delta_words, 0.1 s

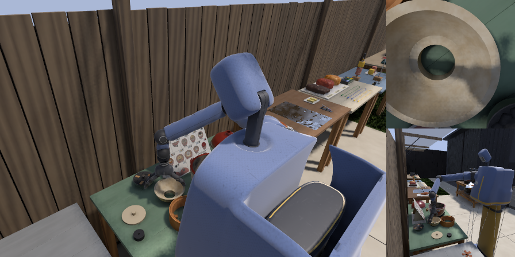R -139 1110 1147, 1 100 0, -100 1 -3, 152, tips 0 -119 157, 15 118 160, -15 118 160. Base. Camera 1211, 2 51 86, 100 -3 0

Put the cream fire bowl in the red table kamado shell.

R right 24 down 3 away 4 tipright 1t500500500i500500500m500501500 B500500500
